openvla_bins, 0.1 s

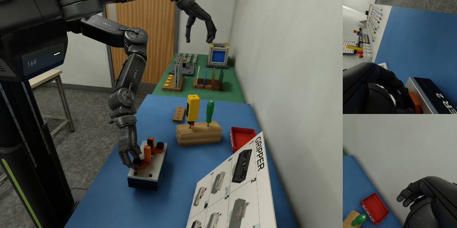R 95 -260 691, -1 86 51, 99 -5 12, 58, tips 12 4 105, 18 74 106, 3 75 106, -11 75 102, -23 77 91. L -114 151 638, 43 81 40, 18 -51 84, 22, tips 15 -23 104, 20 -57 105, 5 -58 105, -8 -33 51, -18 -34 47. Base. Camera 570, 3 -86 -51

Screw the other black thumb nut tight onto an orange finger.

128 128 128 128 128 128 185 128 128 128 128 128 128 128 128 128 128 128 128 128 128 128 128 128 128 129 91 106 75 128 128 128 128 128 128 128 128 128 128 128 128 128 128 128 128 128 128
